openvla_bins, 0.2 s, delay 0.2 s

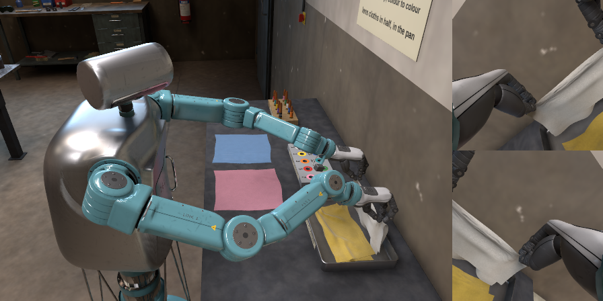R 441 186 1003, 45 76 48, 89 -39 -22, 0, tips 14 35 123, 21 46 124, 4 48 123. L 433 84 1168, 44 76 48, -90 39 21, 0, tips 14 -38 124, 21 -48 125, 5 -51 124. Base. Camera 846, -3 -85 -52

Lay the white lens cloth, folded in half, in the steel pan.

119 135 132 128 128 129 0 128 128 128 128 128 128 128 128 128 119 135 132 128 128 128 0 128 128 128 128 128 128 128 128 128 128 128 128
